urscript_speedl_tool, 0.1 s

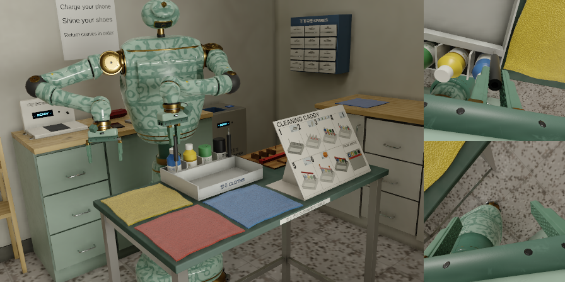R -456 496 1548, 2 99 -16, -100 0 -9, 110. L -166 425 1504, 0 100 -1, -80 0 -60, 17. Base. Camera 610, -1 27 96, 100 5 0

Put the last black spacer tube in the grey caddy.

speedl(in_tool([0.000, 0.000, 0.000, 0.00, 0.00, 0.00]), a=5) # right
rq_move(0) # right
speedl(in_tool([0.000, 0.000, 0.007, 0.00, 0.00, 0.00]), a=5) # left
rq_move(255) # left
set_base([0.000, 0.000, 0.00])
